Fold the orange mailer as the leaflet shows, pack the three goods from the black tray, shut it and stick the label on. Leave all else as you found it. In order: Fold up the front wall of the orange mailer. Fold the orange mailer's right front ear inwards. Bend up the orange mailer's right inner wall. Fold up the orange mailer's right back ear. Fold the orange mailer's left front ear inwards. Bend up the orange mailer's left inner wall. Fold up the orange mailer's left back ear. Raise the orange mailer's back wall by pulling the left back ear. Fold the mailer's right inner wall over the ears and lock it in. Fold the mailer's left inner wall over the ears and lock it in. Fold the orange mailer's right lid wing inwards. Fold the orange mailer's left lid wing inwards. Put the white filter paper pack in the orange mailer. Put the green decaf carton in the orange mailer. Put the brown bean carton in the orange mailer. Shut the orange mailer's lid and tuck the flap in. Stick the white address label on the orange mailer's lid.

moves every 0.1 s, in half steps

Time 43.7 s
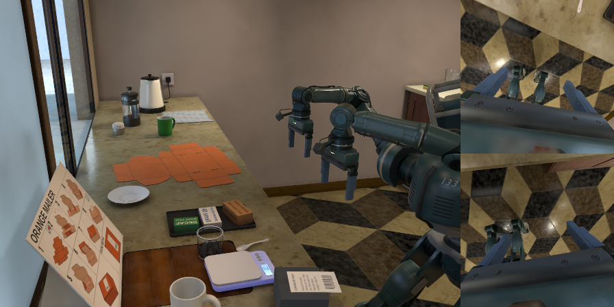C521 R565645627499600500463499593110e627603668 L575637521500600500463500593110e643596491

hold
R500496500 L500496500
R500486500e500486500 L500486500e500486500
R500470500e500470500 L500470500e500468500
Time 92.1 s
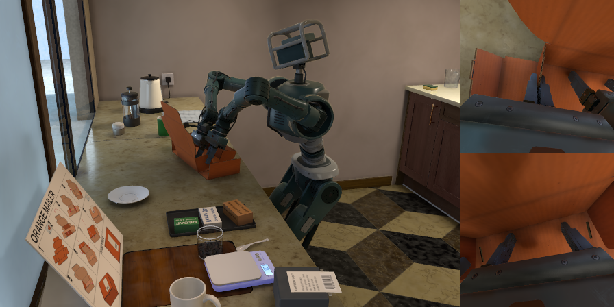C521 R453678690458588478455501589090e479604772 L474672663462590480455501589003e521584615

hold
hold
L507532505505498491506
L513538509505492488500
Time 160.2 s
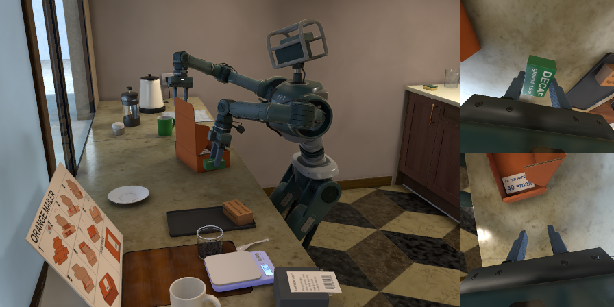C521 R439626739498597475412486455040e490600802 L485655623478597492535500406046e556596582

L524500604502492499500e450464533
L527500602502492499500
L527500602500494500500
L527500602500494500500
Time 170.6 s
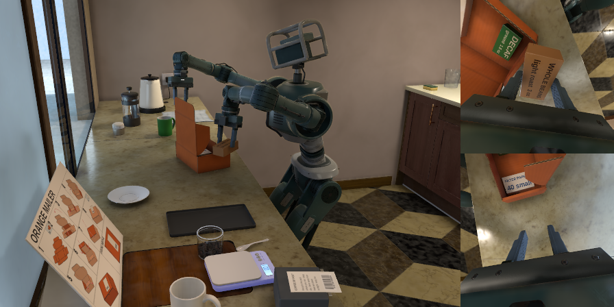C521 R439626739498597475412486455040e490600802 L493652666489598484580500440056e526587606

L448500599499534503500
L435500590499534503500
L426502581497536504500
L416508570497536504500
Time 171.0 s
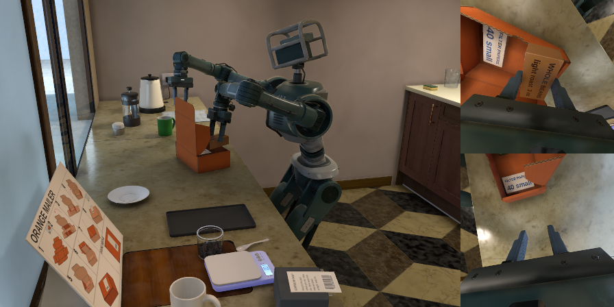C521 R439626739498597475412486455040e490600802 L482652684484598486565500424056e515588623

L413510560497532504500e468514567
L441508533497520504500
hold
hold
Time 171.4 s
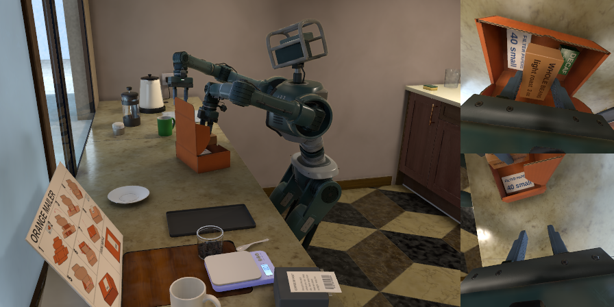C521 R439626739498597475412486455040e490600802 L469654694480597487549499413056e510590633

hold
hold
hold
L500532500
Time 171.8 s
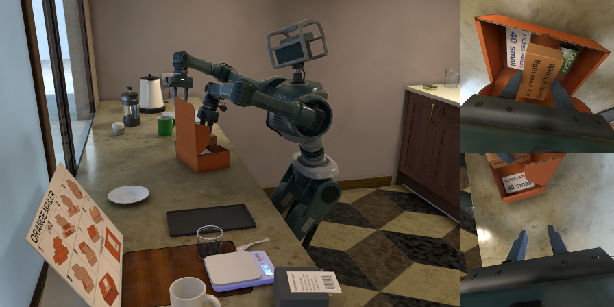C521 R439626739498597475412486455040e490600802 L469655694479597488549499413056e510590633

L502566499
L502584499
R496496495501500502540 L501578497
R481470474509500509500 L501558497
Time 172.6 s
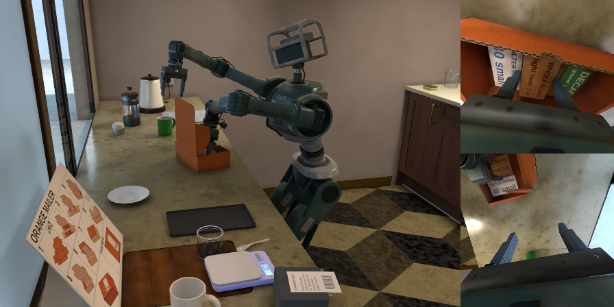C521 R431611723485598488414480452080e485590782 L469673693480597487549499413063e507600633

R487440409503500514500 L502412499503500501500
R498446403499500512500e511460408 L514402489510500502500
R507454399496500511500 L527418473517500503500
R518468396495500507500 L536450451521502503500
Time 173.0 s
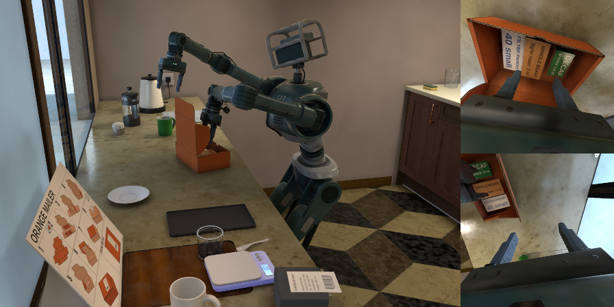C521 R431600702477596487416474452080e487582762 L473654690478597496549508413063e512592626

R529482395 L541482433522502505500
R537498398499500503500 L541500424522502505500
R542510408 L539506421521500503500
R528510444 L533514422521502503500e583532400
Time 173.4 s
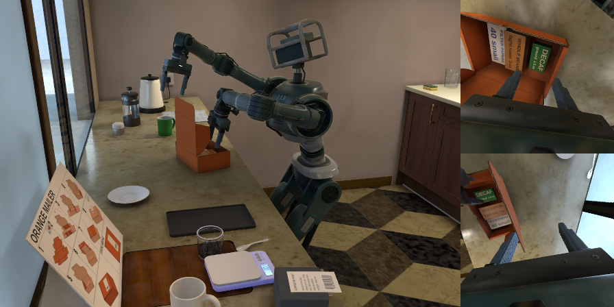C521 R439600682476596486417472452080e490581746 L481654674475596512548523415063e525595602

R510504480 L527522422521502503500
L517538425521502503500
L508550434519500502500
L502560459512500501500
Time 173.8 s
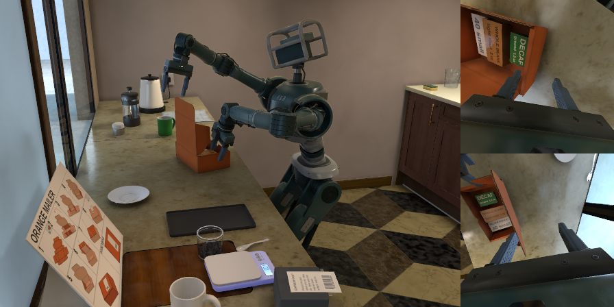C521 R439600681476596486416472453080e490581744 L484661660473593525546536419063e543606585

L500558487504500500500
L500538500
hold
hold
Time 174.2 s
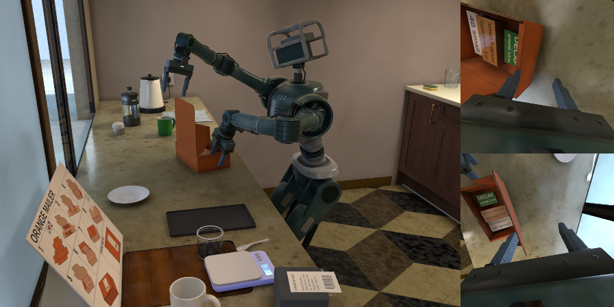C521 R439600681476596486417472453080e490581744 L484666658470591529545540421063e546609583

hold
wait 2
R496502500
R494502501
hold
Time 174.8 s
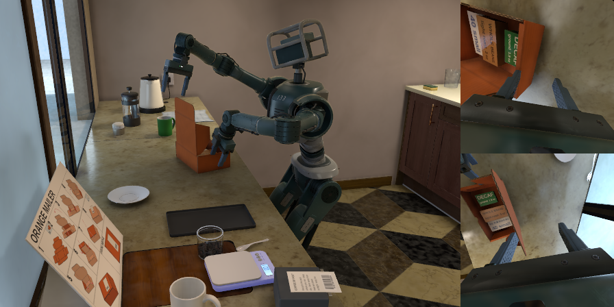C521 R439600682476596486417472453080e490581744 L484666658470591530545541421063e546610583

hold
hold
R497516499e498500510
R497528499
R498526501
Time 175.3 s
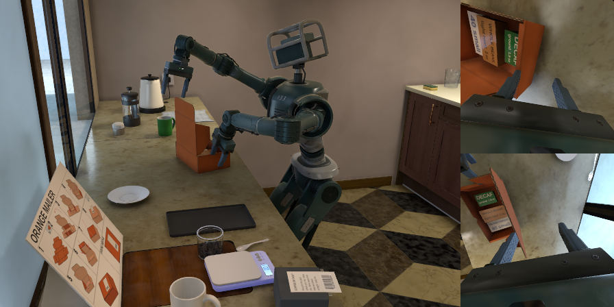C521 R439603681476596486417472453080e490581746 L484666658470591530545541421063e547610583

R500518500
R504512505
R512514507
R526524516502500495500
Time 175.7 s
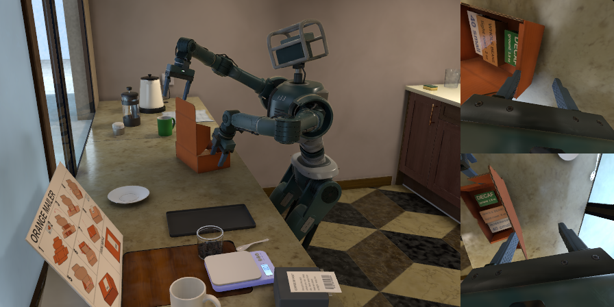C521 R441605682475596485417472453080e488582750 L484666658470591530545541421063e546610583

R538538524505500491500
R544562527507500488500
R541588525508500485500
R525606515510500484500e478540528
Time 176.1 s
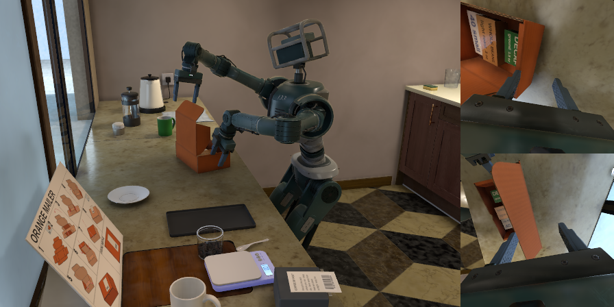C521 R451613688484598490414481452080e485586758 L484666658470591530545541421063e546610583

R512596507508500485500e483536515
R506576504505500488500
R504558505502500495492
R514536511497500504500
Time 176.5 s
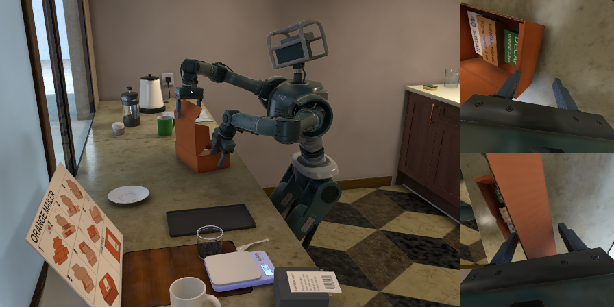C521 R453629689492600495413490451076e482592761 L484666658470591530545541421063e546610583

R529526519495500509482
R544526527492500515500
R553532532489500519481
R553542532489500519500e506508573
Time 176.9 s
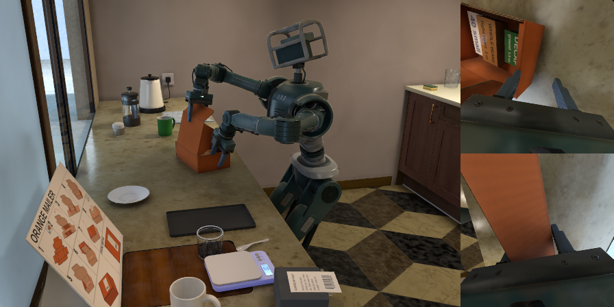C521 R462635695481598489415478452049e482594774 L484666658470591530545541421063e546610583

R550554529491500518492
R541566525492498515500
R529572519495500509500
R512556507498500501500
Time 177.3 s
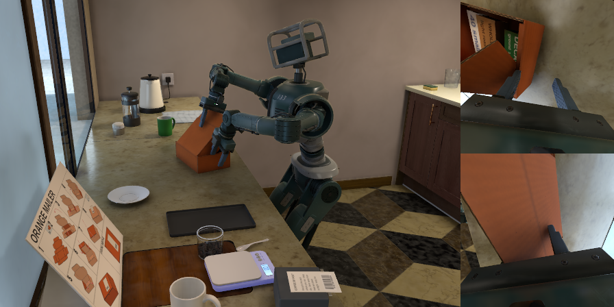C521 R472644700467593481419462455042e483597784 L484666658470591529545541421063e546610583

R498532501
hold
hold
hold
R495504494501500497514 L501526497
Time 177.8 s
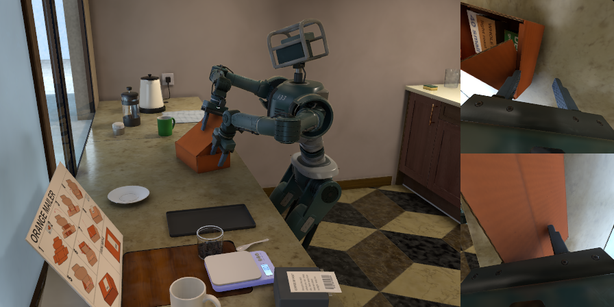C521 R473647701467593481419462455042e483599785 L484666658470591530545541421063e546610583

R499496489501498497528 L500530496
R498490477
R491490464503500496529
R480488454
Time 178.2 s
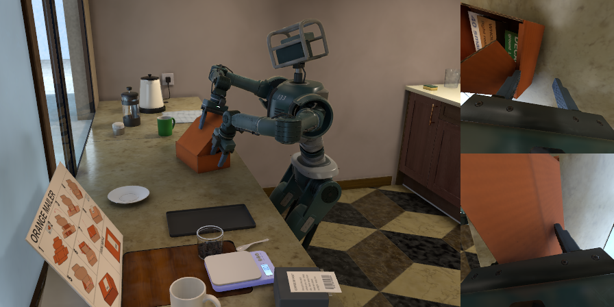C521 R473645697469593482419464454070e482597781 L484667658470590531545542421063e547610583

R471486450500500500500
R459486444
R448488443e497492448
R437498444
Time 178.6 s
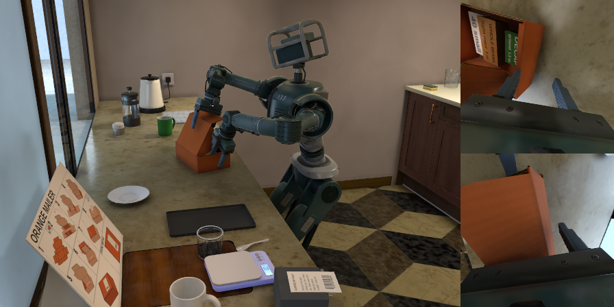C521 R466641686469593482419464454081e481596771 L484667658470590531545542421063e547610583

R430506447
R425518450
R432518460
R481488489
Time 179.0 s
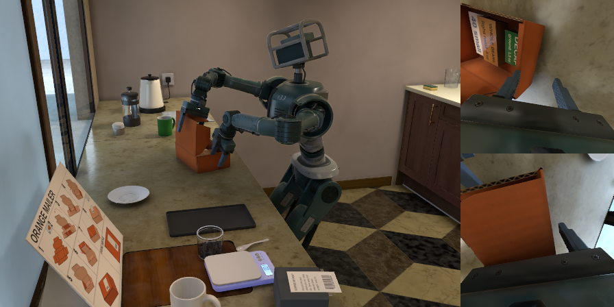C521 R452643677469593482419464454081e480599760 L484667658470590531545542421063e547610583

R532452520
R557436535e512456539
R557438535e515456535
R547438528501500497500e515462526
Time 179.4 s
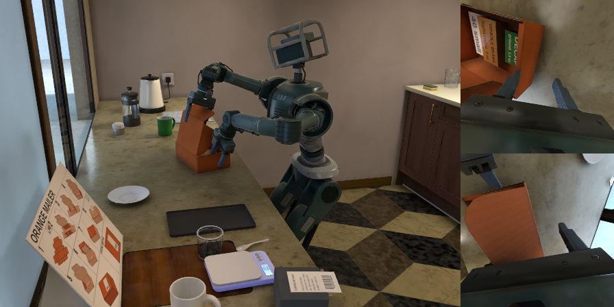C521 R461631682468593481419463454081e482592766 L484667658470590531544542421063e547610583

R537436522
R523430515503500496500
R513428509504500494500
R497428499506500490500
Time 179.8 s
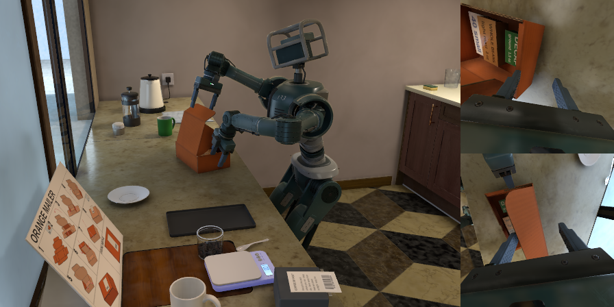C521 R468616686471594482418466454081e485585767 L484667658470590531544542421063e547610583

R486434494507500488500
R488460493
hold
R495502498
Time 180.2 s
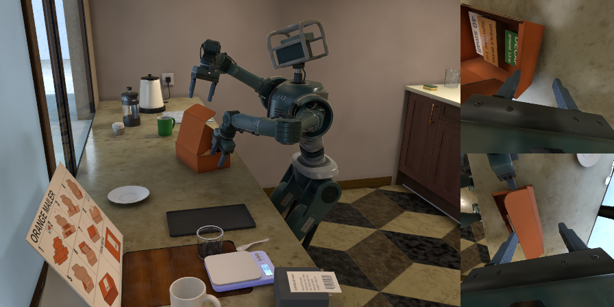C521 R467607685476596485417472452081e487581762 L484667658470590531544542421063e547610583

hold
R495508498502500499500
R495532503503500496500e496508506
R495560507504500494500e488522512
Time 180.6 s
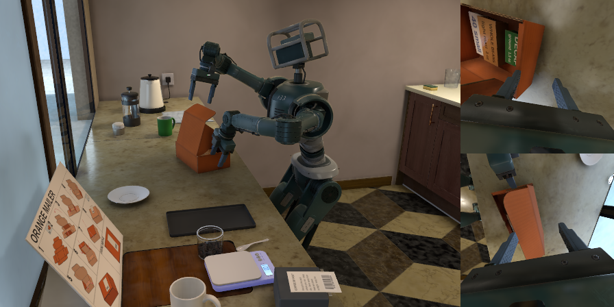C521 R466611686477596486416474452081e487582763 L484667658470590531544542421063e547610583

R496576506505500488500e483532506
R497580504508500485500e482536495
R494584496509500482500e484536486
R488584495510500484500e485540483
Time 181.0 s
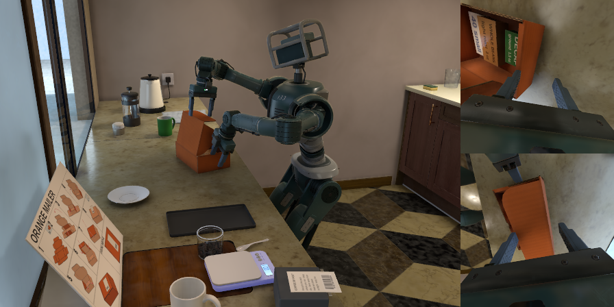C521 R466627686488599492414486451081e483589763 L484667658470590531544542421063e547610583

R488570493507500488500
R492552497503500496493
R501532502495500509500
R512518507488500521478
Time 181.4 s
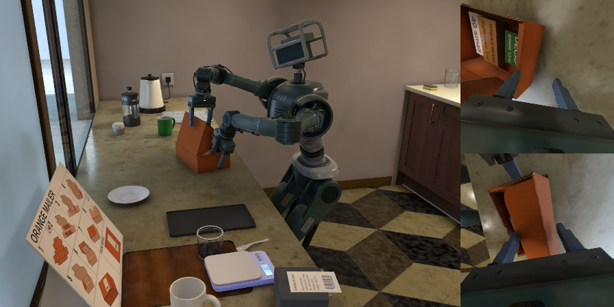C521 R466637686488599493414486451070e481595762 L484667658470590531544542421063e547610583

R522516514485500525500
R528522517486500522480
R531530518491500513500
R528536517495500507483
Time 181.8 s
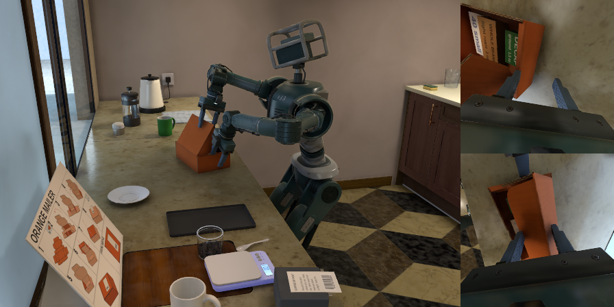C521 R473641690473595484417469453052e482595772 L484667658470590531544542421063e547610583

R523546515495500507500e500510522
R520550513495500507500
R507534505
hold
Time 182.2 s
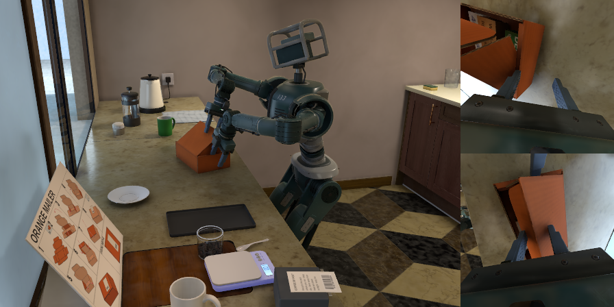C521 R477647692468593481419463455042e482597776 L484667658470590531545542421063e547610583

hold
hold
R497526499495500509500
R504544503491500518504
R505550502491500518500
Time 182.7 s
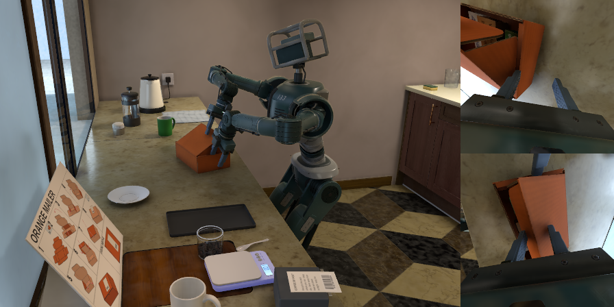C521 R478651693461590478422456456044e481598777 L484667658470590531545542421063e547610583

R503542501494500510515
R503524501499500498500
R504512503506500486500
R506508504511500481500
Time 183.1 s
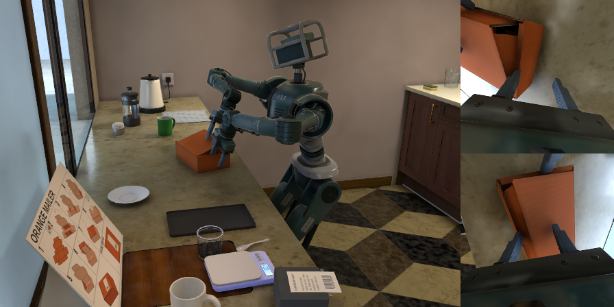C521 R480657694461590478422455456059e481601778 L484667658470590531545542421063e547610583

R509508505512500479511
R512512505515500475500
R511518508516500472500
R509520505516500472500
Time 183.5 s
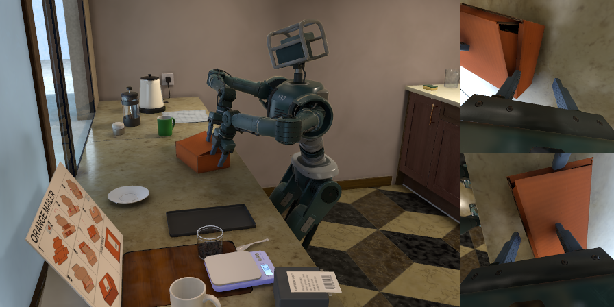C521 R482658695475596485417471453070e480602776 L484667658470590531544542421063e547610583

R504520503514500478500
R501524502509500487500
R501526502e498506496
R501522502
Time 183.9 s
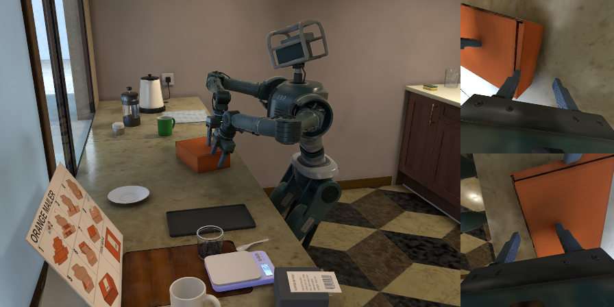C521 R483662696487599493414485451070e479605773 L484667658470590531544542421063e547610583

R504512503
R504508503499500498500
hold
hold
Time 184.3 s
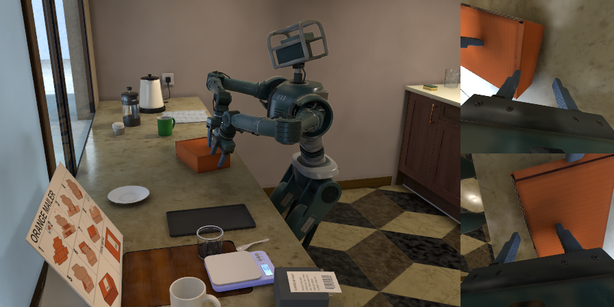C521 R483664696487599492414484452070e479605774 L484667658470590531544542421063e547610583

R500468509502500495460 L501484493487506500500
R495428518500500491460 L500444491481516507500e500464504
R485410534497500493460 L500418491479524517497
R481422553497500493468 L506424486481526520500
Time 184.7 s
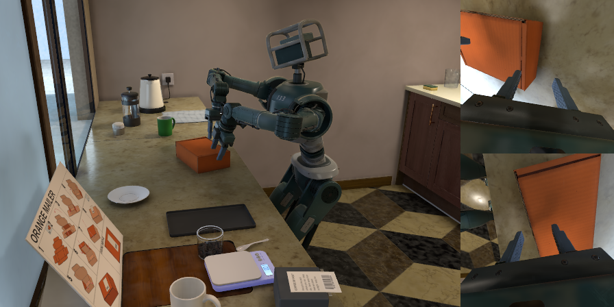C521 R482652700491599491413487452051e481600779 L484657657467591526534537413060e548605583

R476440569497500493500 L509444464483526519497
R471454578497500493500e528494580 L511462441483526519500
R470468586497500493500e531504583 L516472419483526519497
R470476590497500495500e534510579 L521476405484524517500
